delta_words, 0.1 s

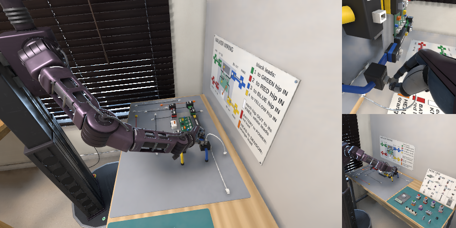R 114 534 501, 80 60 10, -9 -5 99, 3, tips 13 27 105, 14 48 106, 5 38 52, -8 36 47, -18 35 43. Base. Camera 646, -5 60 80, 100 8 0

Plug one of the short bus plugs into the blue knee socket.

R left 1 down 4 tipaway 6 cw 2 tipleft 1 close 3t502514496i501488496m500500500r500499500l500500500 B500500500
